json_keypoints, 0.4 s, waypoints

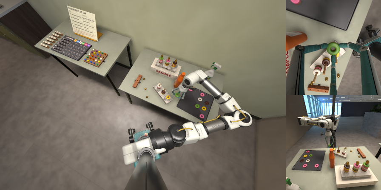R 364 -453 155, 0 0 -100, -50 87 0, 40, tips 0 -27 199, 23 13 199, -23 13 199. Base. Camera 127 -28 1039, 35 -10 -93, -29 -96 -1
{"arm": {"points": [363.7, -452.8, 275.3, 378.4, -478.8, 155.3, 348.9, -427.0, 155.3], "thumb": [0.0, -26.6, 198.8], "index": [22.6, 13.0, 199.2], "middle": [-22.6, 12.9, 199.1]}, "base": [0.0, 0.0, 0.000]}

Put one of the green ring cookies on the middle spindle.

{"arm": {"points": [465.1, -363.8, 280.3, 476.1, -383.0, 160.3, 454.0, -344.3, 160.3], "thumb": [0.0, -19.7, 197.3], "index": [12.4, 6.9, 196.7], "middle": [-12.5, 6.9, 196.7]}, "base": [0.0, -0.1, 0.000]}
